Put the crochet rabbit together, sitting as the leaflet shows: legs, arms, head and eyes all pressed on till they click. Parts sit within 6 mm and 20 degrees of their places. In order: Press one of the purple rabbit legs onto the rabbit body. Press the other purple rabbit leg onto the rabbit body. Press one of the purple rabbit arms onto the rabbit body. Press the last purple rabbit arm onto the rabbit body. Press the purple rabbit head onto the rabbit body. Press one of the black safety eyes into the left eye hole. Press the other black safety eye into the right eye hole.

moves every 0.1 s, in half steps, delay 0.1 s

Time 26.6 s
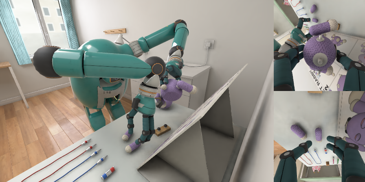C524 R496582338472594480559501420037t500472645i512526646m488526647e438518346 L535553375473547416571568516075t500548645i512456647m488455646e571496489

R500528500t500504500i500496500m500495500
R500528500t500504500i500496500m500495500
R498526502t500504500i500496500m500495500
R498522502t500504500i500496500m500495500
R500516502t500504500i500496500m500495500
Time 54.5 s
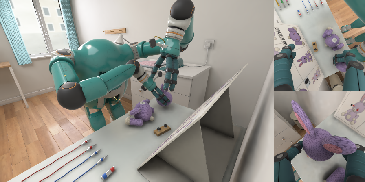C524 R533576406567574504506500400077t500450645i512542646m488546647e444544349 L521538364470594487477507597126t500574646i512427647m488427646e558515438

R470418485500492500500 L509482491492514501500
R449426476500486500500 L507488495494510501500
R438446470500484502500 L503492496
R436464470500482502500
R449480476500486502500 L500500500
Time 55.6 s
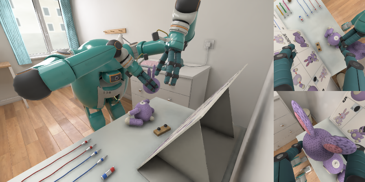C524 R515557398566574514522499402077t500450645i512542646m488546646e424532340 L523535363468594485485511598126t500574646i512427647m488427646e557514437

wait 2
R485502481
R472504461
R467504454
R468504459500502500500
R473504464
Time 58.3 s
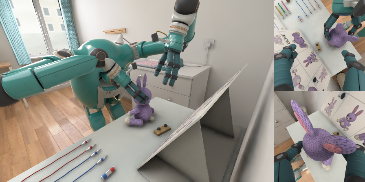C524 R503563381567574512520498402080t500449645i512543646m488547646e401535337 L522538365467593486489511599121t500569646i512431647m488432647e558516438

R490488498t500497500i500503500m500503500 L477540533501522504500t500497500i500504500m500505500
R476474496t500497500i500504500m500504500 L470548538501528504500t500497500i500504500m500505500
R459458490t500489500i500515500m500511500 L467552542501530506500t500497500i500504500m500505500
R445452477499498504500t500492500 L465554541501530508500t500497500i500504500m500505500
R446468459497496510500i500511500 L466554537501530506500t500497500i500504500m500505500
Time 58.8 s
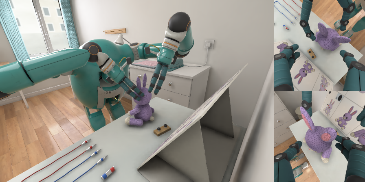C524 R494555379566574512520498402100t500439645i512556647m488557647e391528338 L514551375461592496513510599109t500564646i512438647m488440647e562527442

R453490448494494513500t500499500m500503500 L467552531501528506500t500497500i500504500m500505500
R468506455496494512500 L468544521501524506500t500497500i500504500m500505500
R481508467497496510500 L472534514501520504500t500497500i500504500m500505500
R491504482 L480524509502514502500t500497500i500504500m500505500
L489514504502508502500t500496500i500504500m500505500
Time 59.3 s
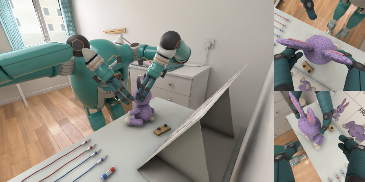C524 R486554369559580512525496403105t500438645i512560647m488560646e383525340 L506562381457590505533510594097t500560646i512443647m488447647e562535441

L494506501t500496500i500504500m500505500
L498502500500502500500t500496500i500504500m500505500
Lt500496500i500504500m500499500
Lt500496500i500504500m500499500
Lt500496500i500504500
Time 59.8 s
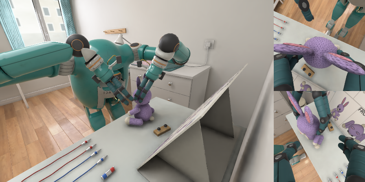C524 R486554369558580512524496403105t500438645i512560647m488560646e383525340 L505563381457590507535510593088t500554646i512449647m488450647e561535440

Lt500496500i500504500
Lt500496500i500499500
Lt500496500i500504500m500504500
Lt500486500i500512500m500512500
Lt500476498i500521499m500520499
Lt500474497i500522499m500521499
Lt500472496i500523498m500522498
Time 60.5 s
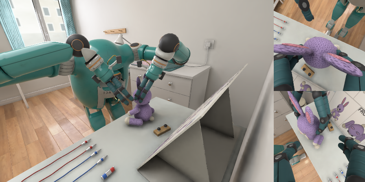C524 R486554369558580512524496403105t500438645i512560647m488560646e383525340 L505563381457590507535510593081t500550646i512451647m488452647e561535441

hold
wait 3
Rt500511500i500492500m500491500 L500484500
Rt500515500i500488500m500488500 L502468500502498502500
R500500500i500488500m500488500 L506464503507492509500e503482505
Rt500506500i500488500m500488500 L513468508514488516500
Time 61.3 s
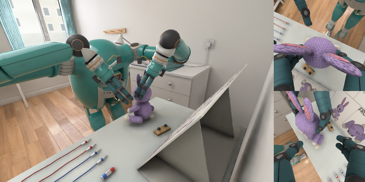C524 R486554369558580512524496403082t500451645i512550647m488550646e383525340 L505557381454589507533509594081t500550646i512451647m488452647e562533441

Rt500502500i500488500m500488500 L517480511517484523500
Rt500503500i500488500m500488500 L517492511518482525500
Rt500506500i500488500m500488500 L517496511518480525500
R500500498t500508500i500488500m500488500 L516498513518482525500
R507504491497498504500t500509500i500495500m500495500 L516498513518482525500
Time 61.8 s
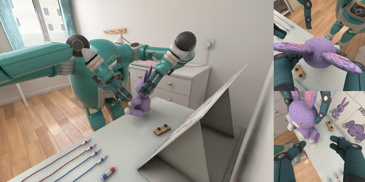C524 R486555368558580512524496403059t500457645i512533647m488533647e383525340 L509554385434574512515498599081t500550646i512451647m488452647e565537446

R519508483495496509500t500512500i500495500m500495500 L517498511518480525500
R533512469491492517500t500512500i500496500m500496500 L517498511518480525500
R543520458490490523500t500502500 L516498513518482525500
R550528463488488526500t500509498i500489498m500489498 L516498513518482525500
R555536472486488528500t500503500i500498500m500498500 L514498512520482525500
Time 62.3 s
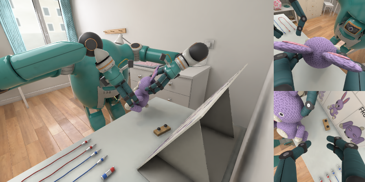C524 R496559360543590509533494406040t500469645i512525647m488525646e400527337 L513553388416554509499483599081t500550646i512451647m488452646e569545454

R557542482486488528500t500511498i500493498m500494498 L516498513518482525500
R558546489486488528500t500499501i500505501m500505501 L516500513518482527500e512524538
R558548493486488528500t500498501m500504501e603496518 L514498514518480527500
R555548494486488528500i500505501 L514498514518480525500
R552542494486488524500 L516498515518482525500
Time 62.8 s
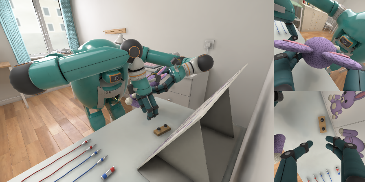C524 R512574356514599500547493412037t500472645i512526647m488526647e429527341 L518552392404529499487463592081t500550646i512451647m488452646e572551465

R545538497489490521500 L514500512518482525500
R533528497490494515500 L514498512518482525500
R520520499492496511500 L514498514518482525500
R508510499 L512498512516482525500
R504502501 L510498512517484523500
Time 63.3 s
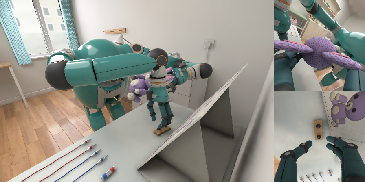C524 R519580356503600494552493415038t500472646i512527647m488526647e443528347 L521551395401507485483445582081t500549646i512451647m488452646e573558477

L507498509512488516500
L505498505506492511500
L504500503
L502502500502500502500
L500500500
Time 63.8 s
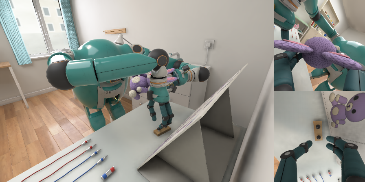C524 R519579356503600494552493415038t500472646i512527647m488526647e443528347 L523551396402501480483440578081t500549646i512451647m488452646e573560482

hold
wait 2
R500506500t500505500i500495500m500495500
R500514500
R502522502t500505500i500495500m500495500
R501524504t500505500i500495500m500495500
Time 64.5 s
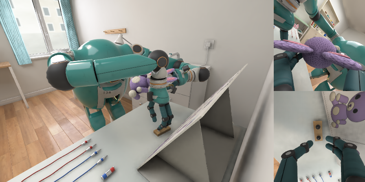C524 R519581356503600494552493415030t500476646i512523647m488523647e443529347 L523551396402501480484440578081t500549646i512451647m488452646e573560482

R499524504t500505500i500495500m500495500
R500524502500498500500t500505500i500495500m500495500
R502518500t500505500i500495500m500495500
R502510500t500505500i500495500m500495500
R500504502t500505500i500495500m500495500
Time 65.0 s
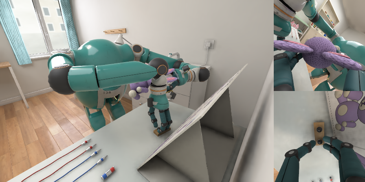C524 R519587356503600494552493415016t500483646i512516647m488516647e443532347 L523551396402501480484440578081t500549646i512451647m488452646e573560482

Rt500505500i500495500m500495500
Rt500505500i500495500m500495500
Rt500501500i500495500m500497500
Ri500494500m500499500
Rt500503499i500498499m500497499
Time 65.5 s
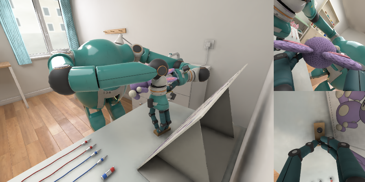C524 R519588356503600494552493415007t500487646i512510647m488512648e443532347 L523551396402501480484440578081t500549646i512451647m488452646e573560482

Rt500507498i500498499m500495498
Rt500506498i500500499
R500496500i500498499
R500492500
R500486500
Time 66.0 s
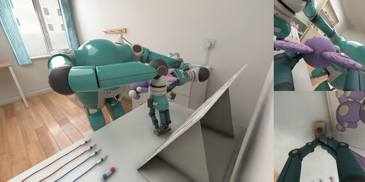C524 R519587356503600494552493415005t500489646i512510647m488512647e443532347 L523551396402501480484440578081t500549646i512451647m488452646e573560482

R500482500
R500474500
R502466500
R502446502
R499424506500498500500
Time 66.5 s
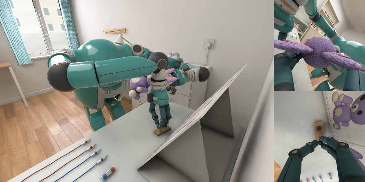C524 R519580357503600494553493415005t500489646i512509647m488512647e444527347 L523551396402501480484440578081t500549646i512451647m488452646e573560482

R499408508500496498500
R500404512500494498500
R500402512500494500500
R500402514500494500500e504430517
R499406520500490498500e499426518 Le500500502
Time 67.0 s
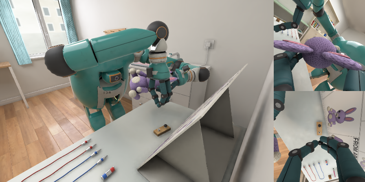C524 R519554359505600494556492418005t500489646i512509647m488512647e445512350 L523551396402501480484440578081t500549646i512451647m488452646e573560482

R498408528500486498500e495428521
R498418542501480496500m500495498e501438522
R497432556501474494500
R496452566501470494500
R497468570501468492500
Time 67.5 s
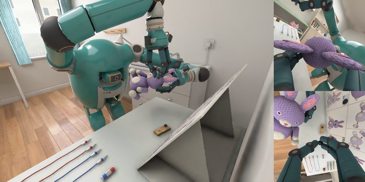C524 R518532371510599496570490430005t500489646i512509647m488511647e444498355 L523551396402501480484440578081t500549646i512451647m488452646e573560482

R497484570501466492500
R497492570501466494500
R496504564501470494500
R498514554501474494500
R498514538503482496500
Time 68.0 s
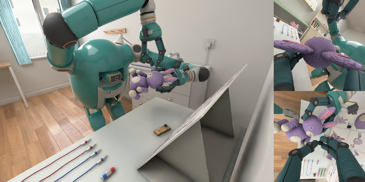C524 R517530390517598500587484454005t500489646i512509647m488511647e446498356 L523551396402501480484440578081t500549646i512451647m488452646e573560482

R498508526502488498500
R498506514500494498500
hold
R500500498
hold
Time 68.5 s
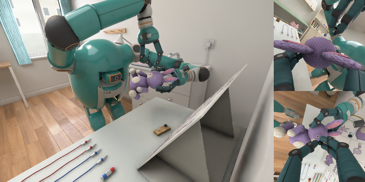C524 R517531395519598502590483461005t500489646i512509647m488511647e446499356 L523551396402501480484440578081t500549646i512451647m488452646e573560482

hold
hold
hold
R499508508502502498500
R496516516503504494500
R496518514503504494500
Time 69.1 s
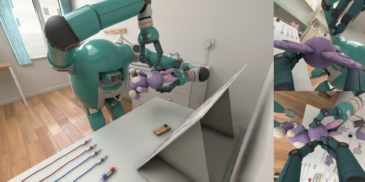C524 R517533396520598503590482460005t500489646i512509647m488511647e446500355 L523551396402501480484440578081t500549646i512451647m488452646e573560482

R499514508503502496500
R501510504
R501508504
R502508502
R500508500
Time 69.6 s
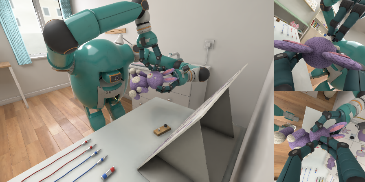C524 R517536398523597503589481458005t500489646i512509647m488511647e445502354 L523551396402501480484440578081t500549646i512451647m488452646e573560482

R500508498
R500506498
R500504498
hold
hold
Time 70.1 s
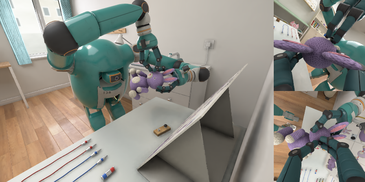C524 R517537397523597504589481458005t500489646i512509647m488511647e445502354 L523551396402501480484440578081t500549646i512451647m488452646e573560482

R500500500t500503499m500496499
Rt500501500i500499500m500499500
Rt500499500i500501500m500501500
R500498500t500498500i500502500m500502500
R498492500t500497500i500504500m500503500
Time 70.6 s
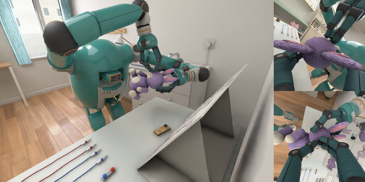C524 R517537397523597504589481458008t500487646i512510647m488513648e445502354 L523551396402501480484440578081t500549646i512451647m488452646e573560482

R498486500500502498500t500497500i500504500m500503500
R500484498i500504500
R502488498500500500500i500502500m500501499
Rt500500499m500500499
Rm500499499
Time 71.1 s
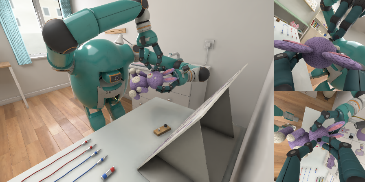C524 R517534397523597503588480458014t500484646i512514647m488515647e445501354 L523551396402501480484440578081t500549646i512451647m488452646e573560482

hold
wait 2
R509498495
R515496492
R517500493
R515504494
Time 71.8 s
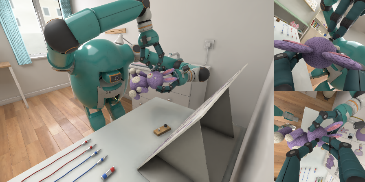C524 R519534396523597504588481458013t500485645i512514647m488515647e446501355 L523551396402501480484440578081t500549646i512451647m488452646e573560482

R509506497
R502508500
R502508500
R502508500
R502508500t500499501
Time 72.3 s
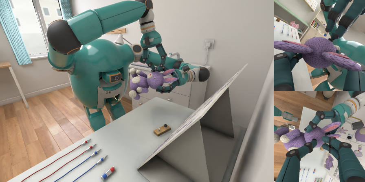C524 R521535395523597503588481458013t500485645i512514647m488515647e447502355 L523552396402501480483439578081t500549646i512451647m488452646e573560482

L498496500
hold
Rt500498501
Rt500493501i500504500m500504500
R500504500t500483501i500513500m500512500
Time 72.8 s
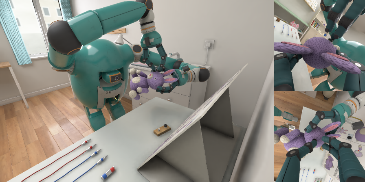C524 R521535395523597504588481458013t500485645i512515647m488515647e447502355 L523552396402501480484439578081t500549645i512451647m488451646e573560482

R500502500t500481501i500512500
R500500502t500481501
R500498500t500493500
R500496500t500502500
R498496500t500506500
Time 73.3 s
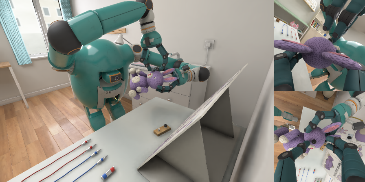C524 R521535395523597503588480458042t500468646i512527647m488527647e447502355 L522551396402501480484440578081t500549645i512451647m488451646e573560482

R496486499
R495478495 L499500504
R497498477500508502500e490494497 L491498517496496499500
R500530458499514504500e488508488 L483496532490492497500e507492548
R504556448499518506500 L476494551483488495500e507488576
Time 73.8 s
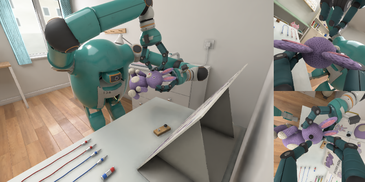C524 R520537389521598502586482452039t500471646i512527647m488527647e445501354 L520551401403502476479444580081t500549645i512451647m488451646e574559487

R506572444499520506500 L472490563477484492500
R508580447499520506500 L477492555471482490500
R508580449499522508500 L484494536469482491500
R510580447499526508500 L493496521471482492500
R514580450499528508500 L498496512471480492500e485516546
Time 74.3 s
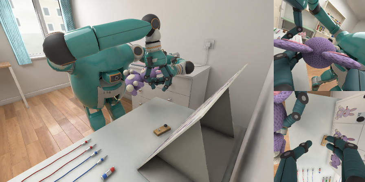C524 R522557375515599498575487436038t500471646i512527647m488527647e445512350 L515549411408503461462467586081t500549645i512451647m488451646e573557508

R513578451499530508500 L498496510469480491500e476542539
R513576455498530510500 L498496510469482491500e471556534
R512568459499528508500 L499496508471482490500e466564527
R511556465499524506500 L499496506471480490500e458570524
R508542475499518506500 L499496506469480491500e450574521
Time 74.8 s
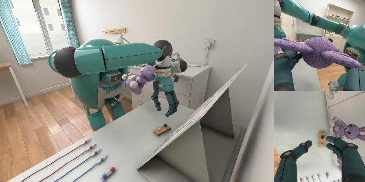C524 R526577363505600495555493417038t500471646i512527647m488527647e449521351 L515548413418497442442500582081t500549645i512451647m488451646e564572518

R504528484497512504500 L499496508469480491500e445576514
R503514492 L501496508471482492500e446572510
R500504498 L499496508475484492500e451560505
L499498504481488493500e463538504
L500500502488492496500
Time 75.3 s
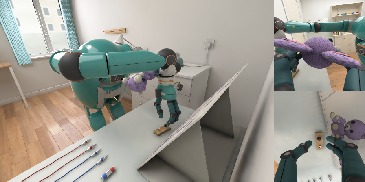C524 R527580361504600494552493415038t500471646i512527647m488527647e451523352 L516547414427490433432522571081t500549645i512451647m488451646e551588520

L500498502494496499500
hold
hold
hold
hold
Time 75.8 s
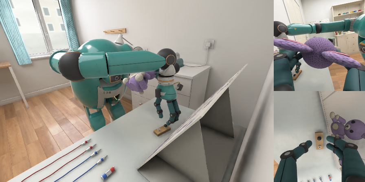C524 R527580361504600494552493415038t500471646i512527647m488527647e451523352 L516547415428488432431524569081t500549645i512451647m488451646e550589521

R500506500t500506500i500494500m500495500
R500512500
R500520500t500506500m500495500
R500522500t500506500i500494500m500495500
R500522500t500506500i500494500m500495500
R500520500502500500500t500506500i500494500m500495500
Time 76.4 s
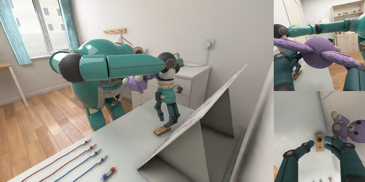C524 R527585361504600494552493415022t500481646i512519647m488520647e451525352 L516547414428488432431524569081t500549645i512451647m488451646e550589521

R500516500t500506500i500494500m500495500
R500510500t500506500i500494500m500495500
Rt500506500i500494500m500495500
Rt500506500i500494500m500495500
Rt500506500i500494500m500495500
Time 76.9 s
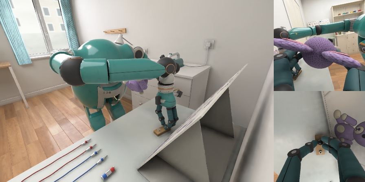C524 R527587361504600494552493415008t500488646i512511647m488514647e451527352 L516547414428488432431524569081t500549645i512451647m488451646e550589521

Rt500502499i500498499m500499499
Rt500505497i500497498m500497498
R500502500
Rt500506498i500495499m500495499
Ri500496499m500494499
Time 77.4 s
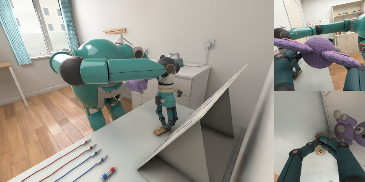C524 R527588361504600494552493415004t500490645i512509647m488513647e451527352 L516547414428488432431524569081t500549645i512451647m488451646e550589521

R500496500
R500492500
R500486500
R500482500i500498499
R500472500
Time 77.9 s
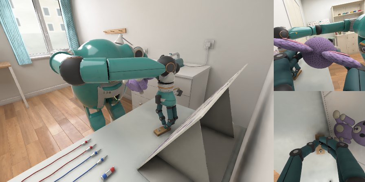C524 R527585361504600494552493415002t500491646i512507646m488512647e451525352 L516547414428488432431524569081t500549645i512451647m488451646e550589521

R500462500i500499500
R499438504500504500500
R499416508500508500500
R496402514502510500500
R496398516502512500500
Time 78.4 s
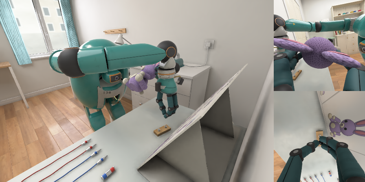C524 R526566363503600495548494412002t500491646i512508647m488512647e451516353 L516547415428488432431524569081t500549645i512451647m488451646e550589521

R496396516502512500500
R495398517502514500500
R495398519502516500500
R494402525502518500500e501432531
R491418535504526499500e496434528
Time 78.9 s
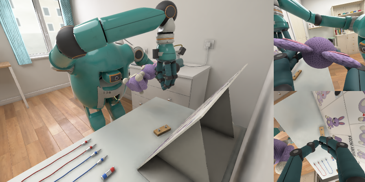C524 R525540368503600496537495407002t500491646i512508647m488512647e452500359 L516547414428488432431524569081t500549645i512451647m488451646e550589521

R488436541504534499500e493452521
R485462544506536501500
R487478547506536499500
R487484547506536499500
R487484547506536499500
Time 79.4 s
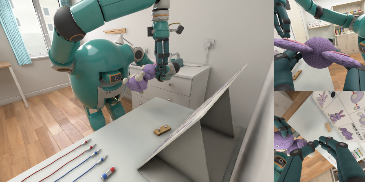C524 R521528380503600500506500400002t500491646i512508647m488512647e450492363 L516547414428488432431524569081t500549645i512451647m488451646e550589521

R487486545506536499500
R485488544506536499500
R485488546506536499500
R485492546504536499500
R487496547504536499500
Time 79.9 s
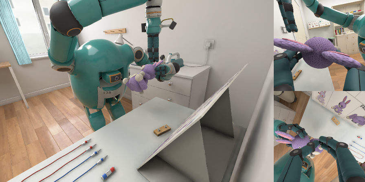C524 R517524392505600504472506404002t500491646i512508647m488512647e448488363 L515547414428488432431524569081t500549645i512451647m488451646e550589521

R487502547506536499500
R487508545506536499500
R485510544506536499500e490486502
R485510542506532499500
R488510537506528501500
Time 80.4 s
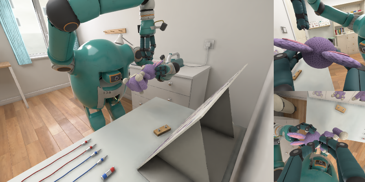C524 R513525405508599507441511420002t500491646i512508647m488512647e445484364 L516547414428488432431524569081t500549645i512451647m488451646e550589521

R492510527504522501500e502504498
R495506517502514500500
R499502508502506500500
hold
R500500500
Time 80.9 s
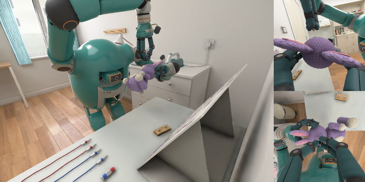C524 R512527411509599509430513430002t500491646i512508647m488512647e446484364 L515547414428488432431524569081t500549645i512451647m488451646e550589521

hold
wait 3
R504506503502500498500
R505512505505500497500
R505516505504500499500
R505514505
